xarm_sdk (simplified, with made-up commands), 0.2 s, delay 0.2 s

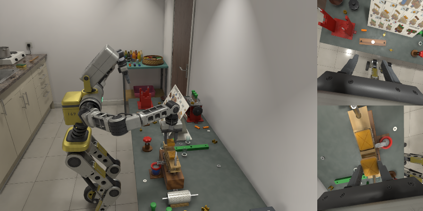R 491 -368 191, 0 0 -100, -100 1 0, 43. L 295 270 333, 30 0 -95, 0 -100 0, 66. Base. Camera 243 -1391 911, 15 89 -43, 99 -16 2
right.set_servo_cartesian([490.5, -368.4, 191.1, 179.9, 0.1, -90.5])
right.set_gripper_position(336)
left.set_servo_cartesian([294.9, 270.3, 333.4, 179.8, -17.4, 0.0])
left.set_gripper_position(513)
base.move(0.0, 0.0, 0.0)

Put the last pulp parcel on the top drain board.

right.set_servo_cartesian([490.0, -370.8, 175.4, 179.9, 0.2, -91.0])
right.set_gripper_position(317)
